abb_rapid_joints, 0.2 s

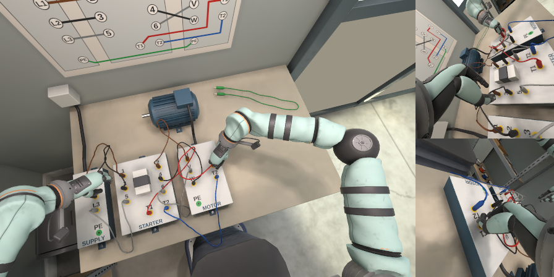R joints 97 43 -95 85 -60 67 82, 465 -28 70, -1 1 -100, -51 86 1, 0, tips 29 55 86, 17 35 53, 5 33 54. L joints 76 99 -67 109 141 -62 -20, 460 320 178, 0 0 -100, -54 84 0, 10, tips 13 -23 104, 13 -55 106, 6 -37 62. Torso joints 231. Base. Camera 331 86 781, 30 -14 -94, -27 -96 6
T_ROB_R: MoveAbsJ [97.5,43.1,-94.8,84.6,-59.9,67.5,81.7], vmax, fine, tool0;
T_ROB_R: g_MoveTo 0.0;
T_ROB_R: Set_thumb [29.4,54.7,85.7];
T_ROB_R: Set_index [17.3,35.3,53.3];
T_ROB_R: Set_middle [4.8,33.1,53.5];
T_ROB_L: MoveAbsJ [75.8,99.0,-66.6,109.1,140.8,-61.9,-20.5], vmax, fine, tool0;
T_ROB_L: g_MoveTo 10.3;
T_ROB_L: Set_thumb [12.8,-22.9,104.4];
T_ROB_L: Set_index [12.7,-55.1,105.5];
T_ROB_L: Set_middle [5.6,-36.6,62.3];
Set_torso [231.2];
Set_base [0.0,0.0,0.0];

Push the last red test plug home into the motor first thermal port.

T_ROB_R: MoveAbsJ [96.7,42.7,-95.3,84.1,-60.3,66.9,81.4], vmax, fine, tool0;
T_ROB_R: Set_thumb [28.8,54.9,86.0];
T_ROB_R: Set_index [17.4,34.4,53.5];
T_ROB_R: Set_middle [4.5,33.1,53.4];
T_ROB_L: MoveAbsJ [75.9,98.8,-66.6,108.9,140.8,-62.1,-20.3], vmax, fine, tool0;
T_ROB_L: g_MoveTo 10.2;
T_ROB_L: Set_thumb [12.7,-23.0,104.4];
T_ROB_L: Set_index [12.6,-54.9,105.5];
T_ROB_L: Set_middle [5.5,-36.6,62.4];
